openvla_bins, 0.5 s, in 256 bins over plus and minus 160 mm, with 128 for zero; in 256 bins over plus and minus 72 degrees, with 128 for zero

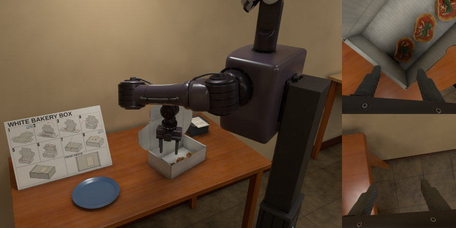R 364 -80 1859, -17 70 70, 91 -17 39, 72. L -10 170 1352, -2 89 45, 99 10 -14, 60. Base. Camera 876, 2 -90 -44

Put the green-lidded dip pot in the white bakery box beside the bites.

127 128 128 128 128 128 166 127 128 128 128 128 128 139 140 132 152
